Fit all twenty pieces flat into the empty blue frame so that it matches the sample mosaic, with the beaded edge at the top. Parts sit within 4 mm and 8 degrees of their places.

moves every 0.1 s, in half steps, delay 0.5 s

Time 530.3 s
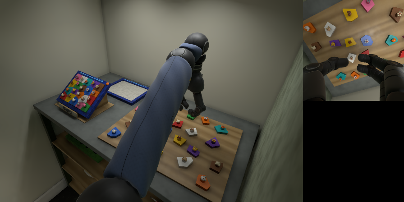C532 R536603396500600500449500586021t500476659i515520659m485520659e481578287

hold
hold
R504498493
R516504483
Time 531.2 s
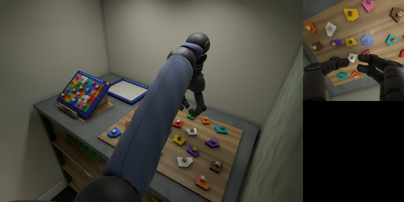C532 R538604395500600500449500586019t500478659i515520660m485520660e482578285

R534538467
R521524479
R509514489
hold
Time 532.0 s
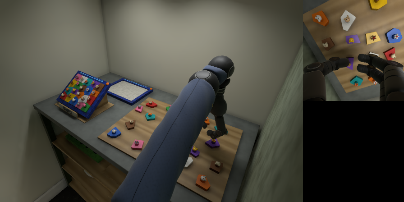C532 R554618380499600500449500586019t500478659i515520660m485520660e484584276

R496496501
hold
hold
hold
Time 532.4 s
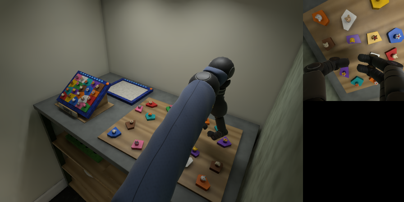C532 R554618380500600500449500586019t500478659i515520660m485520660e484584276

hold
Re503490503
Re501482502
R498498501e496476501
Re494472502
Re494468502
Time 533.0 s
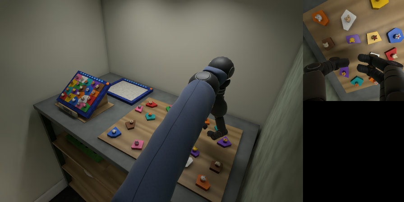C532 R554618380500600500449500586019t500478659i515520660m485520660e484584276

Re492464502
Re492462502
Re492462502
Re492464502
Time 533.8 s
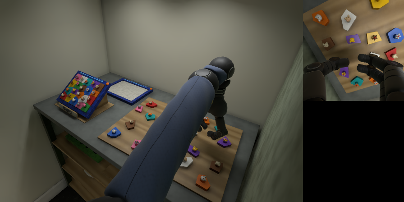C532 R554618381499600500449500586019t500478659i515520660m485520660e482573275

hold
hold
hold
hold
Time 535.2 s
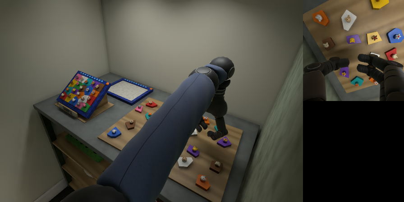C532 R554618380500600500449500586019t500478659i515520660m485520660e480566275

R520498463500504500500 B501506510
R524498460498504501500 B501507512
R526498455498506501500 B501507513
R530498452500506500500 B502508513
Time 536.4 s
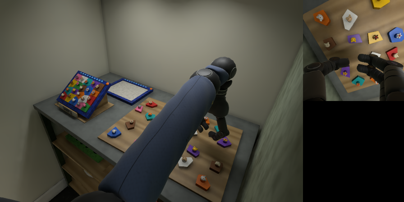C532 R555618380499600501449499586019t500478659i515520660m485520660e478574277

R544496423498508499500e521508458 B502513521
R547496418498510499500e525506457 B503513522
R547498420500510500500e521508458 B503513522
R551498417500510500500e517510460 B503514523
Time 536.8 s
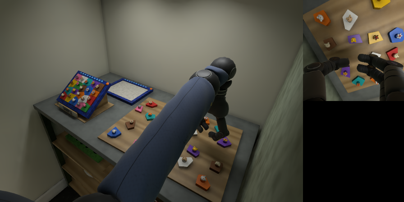C532 R555618379500600500450500586019t500478659i515520660m485520660e477577278

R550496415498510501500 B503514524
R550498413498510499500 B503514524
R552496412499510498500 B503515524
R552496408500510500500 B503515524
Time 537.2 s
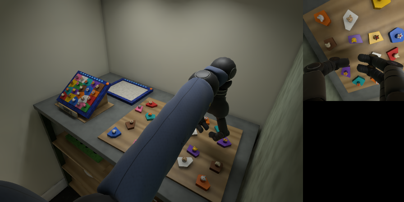C532 R555618379500600501450499587019t500478659i515520660m485520660e476580280

R552496408498510501500 B503515525
R554498407498510499500 B503515525
R555498409498510499500 B503515525
R552498408498510501500e519504457 B503515525
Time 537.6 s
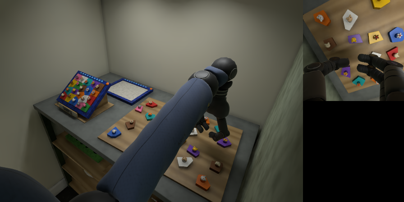C532 R556618378500600501450499587019t500478659i515520660m485520660e474583283

R554494407500510500500e521504456 B503515526
R554498405499510498500e517504458 B503515526
R552498408498510499500 B502515525
R553496410498510499500 B503515525
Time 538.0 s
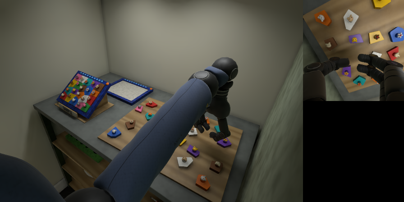C532 R556618378500600500450500587019t500478659i515520660m485520660e470585286

R550496408498510501500 B503515525
R551496410500510500500 B503515524
R551496410499510498500 B503515524
R549498411498510499500 B503514524
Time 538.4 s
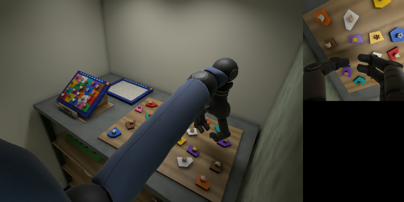C532 R556618378500600500450499587019t500478659i515520660m485520660e468586289

R550496415498510499500e521498465 B503514524
R550496415499510498500e519498465 B503514523
R547496418499510498500e516500468 B502514522
R546498420498510501500e515500473 B502513522
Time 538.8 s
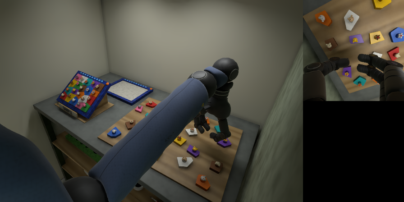C532 R556618377499600501450499587019t500478659i515520660m485520660e463587294

R544496421498508501500e516498475 B503512521
R544496423499508498500e514498475 B503512520
R543498427499508498500e514498475 B502512520
R538496431499508498500 B502512520
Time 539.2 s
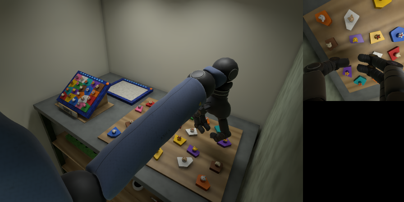C532 R556618377500600500451499587019t500478659i515520660m485520660e460588298

R537494433498508499500 B502511518
R535496436498506501500 B502510517
R536496437500506500500 B502510517
R531498443499506498500 B502509516
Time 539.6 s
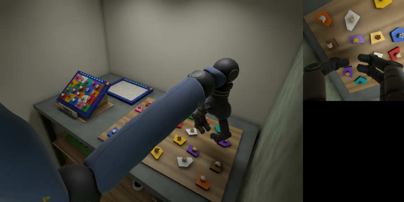C532 R556618377500600500451499587019t500478659i515520660m485520660e457588302

R528496446499506498500 B502509514
R527496450500506500500 B502508513
R526496453498506501500 B502508513
R523496458498506499500 B501507512
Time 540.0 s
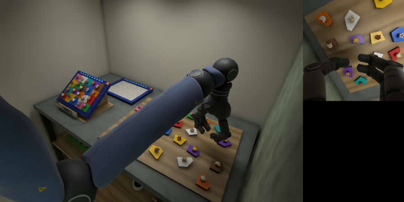C532 R556618377499600500450499587019t500478659i515520660m485520660e454588306

R520496461 B501506510
R517496464500504500500 B501505509
R516496468 B501505508
R514498475500502500500 B501504507
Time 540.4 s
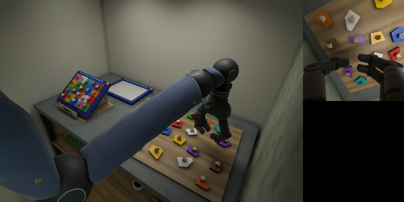C532 R556618377499600500451499587019t500478659i515520660m485520660e452588309

R511496480499502498500 B501503506
R510496483 B501503505
R506496486500502500500 B500502503
R502496491 B500501502
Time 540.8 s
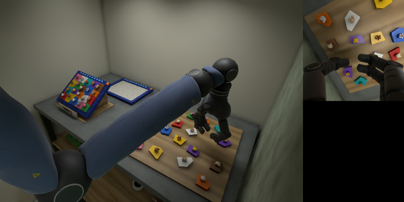C532 R556618376499600500451500587019t500478659i515520660m485520660e450588311

R500496494
hold
hold
hold
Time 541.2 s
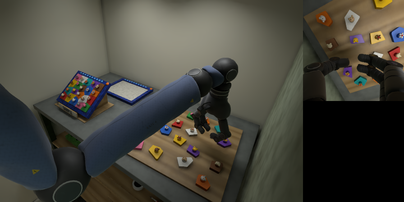C532 R556618377500600500451500587019t500478659i515520660m485520660e450587312

R491496498
R485496498500502500500
R471498500500506500500
R455500503500508500500
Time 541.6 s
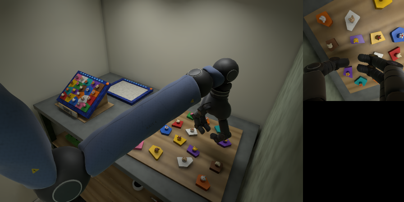C532 R556618377499600500451500587019t500478659i515520660m485520660e450587313

R430502502500512500500
R409502502500516500500
R391502505500520500500
R383504505501522502500e448518451
R379506506501522502500e451514447
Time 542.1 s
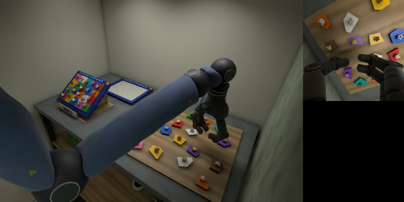C532 R552618377500600500453500588019t500478659i515520660m485520660e446589310

R379506506501522502500e451512447
R379506506501522502500e452508449
R381506505501520502500e456506450
R391506505501518502500
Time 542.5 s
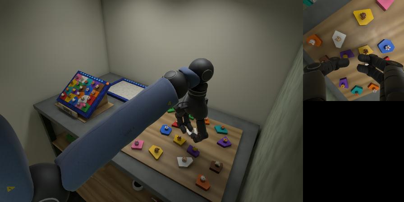C532 R532619378500600500465500594019t500478659i515520660m485520660e435593299

R407504502501518502500
R430502502501514502500
R451500502501508502500
R471500502501504502500
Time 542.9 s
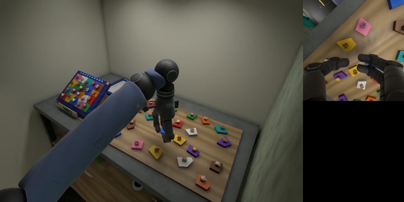C532 R506621379501600500481500598019t500478659i515520660m485520660e425595286

R484498501501502502500
hold
hold
hold
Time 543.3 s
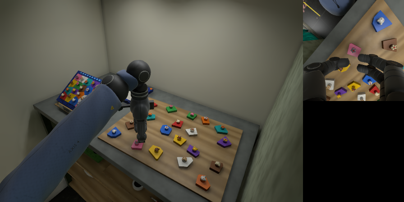C532 R487622380501600500493500600019t500478659i515520660m485520660e421595278

hold
hold
R502504493
R504512486
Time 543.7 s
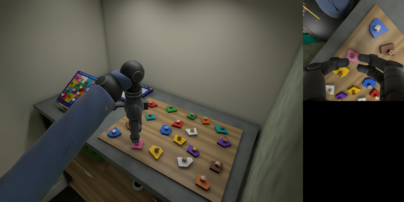C532 R486622381500600500494500600019t500478659i515520660m485520660e420595278

R501524489
R499532496
R498534501
R498530501
R498522499
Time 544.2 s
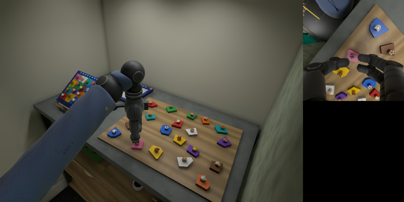C532 R486624379500600500494500600019t500478659i515520660m485520660e419595278

R497516497
R498512499e496502501
R498510499
hold
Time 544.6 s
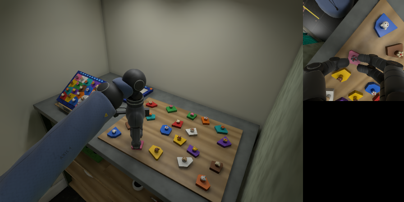C532 R487630379500600500494500600019t500478659i515520660m485520660e415596279

R498502499
hold
hold
Ri500501501
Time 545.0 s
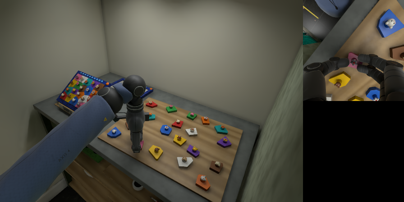C532 R486635379500600500493500600019t500478659i515520660m485520660e413596279

Rm500501501
hold
Ri500502501
Rt500499501
Rm500502501
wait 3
Rt500500501i500501501m500501501
Rt500504501i500496501m500496501
R498500499
Rt500504500i500495500m500495500
Rt500504500i500495500m500495500
Ri500495500m500495500
Rt500498500i500495500m500495500
Ri500495500m500495500
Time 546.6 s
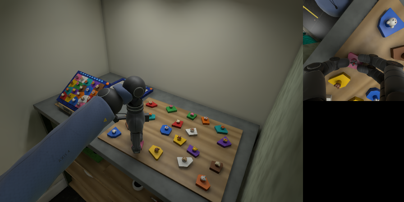C532 R486635379500600500493500600016t500480659i515519660m485519660e413596279

Ri500495500m500495500
Rt500501500i500501500m500501500
Rt500504499i500501500m500500499
Ri500501499
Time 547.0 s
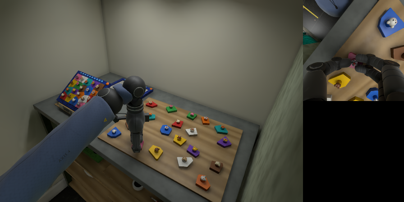C532 R487635379500600500493500600007t500483659i515513660m485513660e413596278

Rt500504499i500499500m500499500
R498498499i500498500m500498500
hold
R498496499
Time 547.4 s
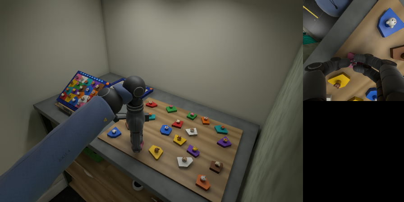C532 R486635379500600500493500600005t500483658i515511659m485511659e413596279

hold
R498494499
R498486499t500503499i500497499m500497499
R498478499
R498472499
R497470503
R496468509500498500500
R494468521500494500500
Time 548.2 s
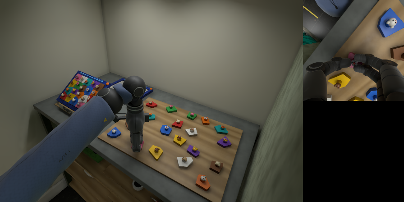C532 R486634379500600500494500600004t500484658i515511660m485511660e414596278

R490470536500492500500
R484480561500486500500
R479490585500480500500e523502566
R474494605501476502500e522500583
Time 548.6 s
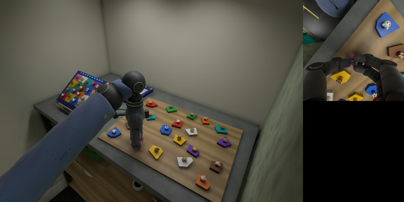C532 R486628380500600500493500600004t500484658i515510660m485510660e417596278

R472496619501472502500
R470496625502472499500
R468496626502472499500
R468494626502470499500
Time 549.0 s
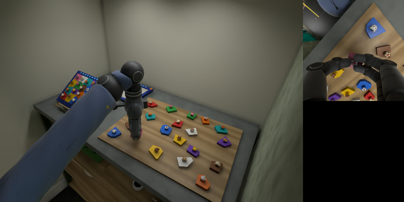C532 R484624390500600500485500599004t500484658i515510660m485510660e422596287

R468494626502470501500
R468494626502470501500
R468496628504472499500
R468496628504472499500
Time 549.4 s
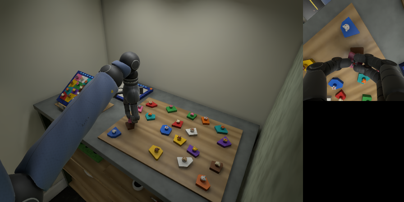C532 R479624416500600499465501594004t500484658i515510660m485510660e427595308

R468496626502470501500
R468494626502470501500
R468494626504470499500
R468494628504470499500
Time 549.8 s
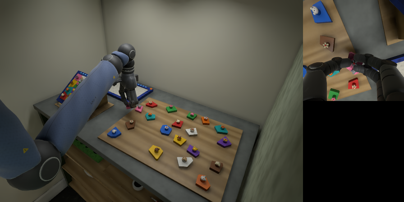C532 R472624447500600499443501582004t500484658i515510660m485510660e426591331

R468496626504472499500
R468496626504472499500
R468496626504470501500
R470496619504472501500
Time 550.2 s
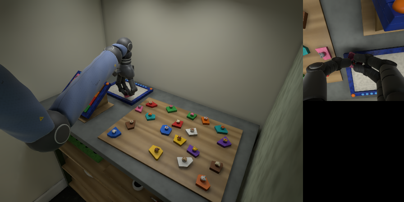C532 R466624471500600498429501570004t500484658i515510660m485510660e424583355

R474496603504476499500
R477500579504482499500
R481502558504486501500
R487502535504490501500
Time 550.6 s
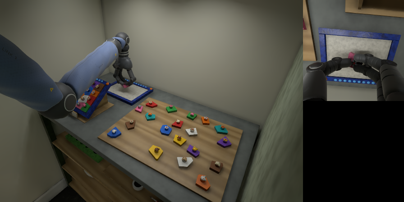C532 R460624499500600498415501553004t500484658i515510660m485510660e423570379

R493500519
R495500506
hold
hold
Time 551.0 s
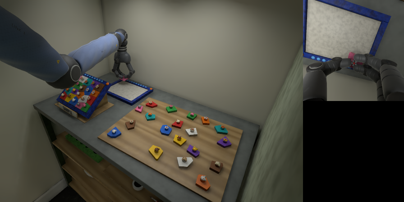C532 R456625520500600499408501538004t500484658i515510660m485510660e423556395

hold
hold
hold
R498496499
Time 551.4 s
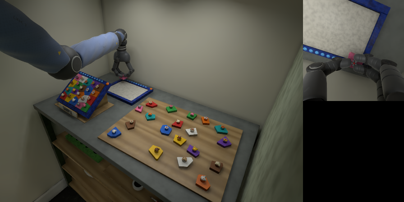C532 R455626524500600500406500535004t500484658i515510660m485510660e423554397

hold
R498494499
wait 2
R497496497
R494498495500498500500
R492502494498496501500
R493508496
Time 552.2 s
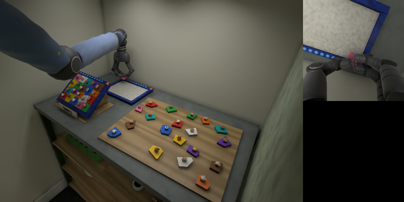C532 R455626524500600500406500535004t500484658i515510660m485510660e422554397

R495512497i500499500m500496498
R497514497
R499512498
R499508498i500498499m500498499
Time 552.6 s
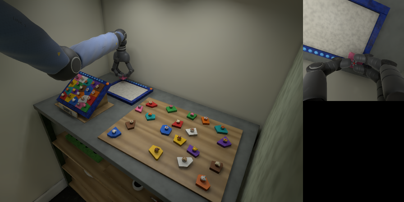C532 R454626523500600500406500534004t500484658i515510660m485510660e422555396

R498506499
R497506497
R497504497
R499504496
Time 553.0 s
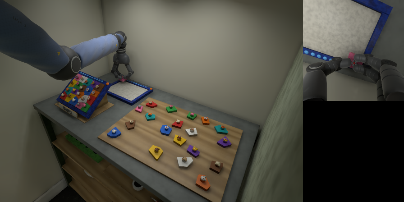C532 R454630523499600499406500534004t500484658i515510660m485510660e422554397

R499504496
R499502496
R498500499
R498500501
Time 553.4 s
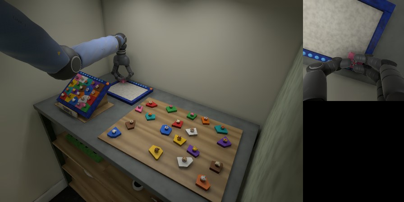C532 R454632523499600499406500534004t500484658i515510660m485510660e422554397

hold
R498498499
hold
hold
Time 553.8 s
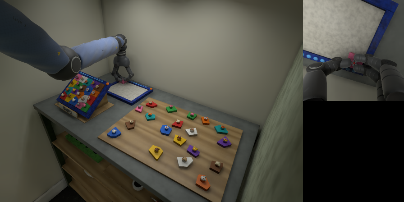C532 R454633523499600499406500534004t500484658i515510660m485510660e422554397

hold
hold
R498494499i500499499
Rt500501499i500502499m500502499
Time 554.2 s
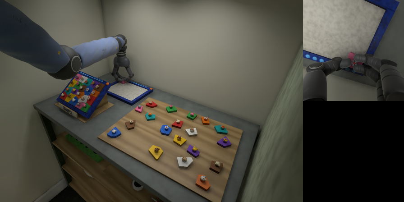C532 R454634523499600499406500534004t500484658i515510660m485510660e422554397

Rt500498500i500506500m500506500
Ri500507500m500507500
Rt500497500i500506500m500506500
Rm500503500
Rt500499500i500501500m500501500
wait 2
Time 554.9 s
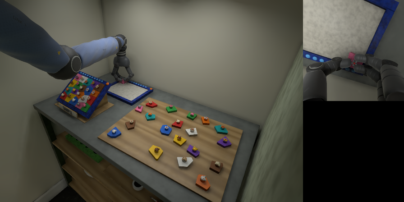C532 R454634523500600499406500534008t500483658i515513660m485514660e422554397

hold
R497490497
R497482497
R499474496
R502466491
R506464479
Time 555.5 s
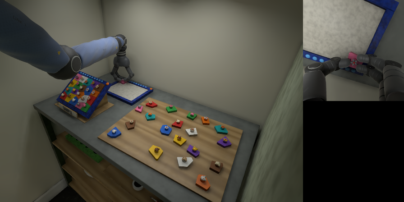C532 R454634523499600499406500534014t500481658i515518660m485518660e422554397

R513470465
R523480443500502500500
R534490423500504500500
R539498403
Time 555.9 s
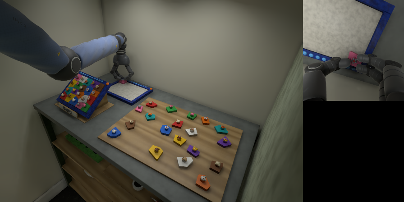C532 R454628522500600500406500534014t500481658i515518660m485518660e422555396

R541500390498504501500
R543500383498506501500
R543500381e512552413
R536500379498504499500e512548413
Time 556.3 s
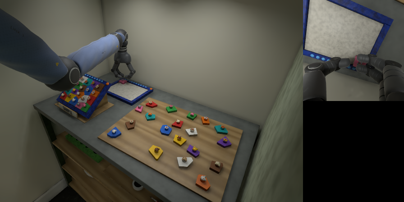C532 R459625511500600500406500535014t500481658i515518660m485518660e423565385

R531500378498504499500e506544413
R529498377498504499500
R524500376498504499500
R519500374496506501500
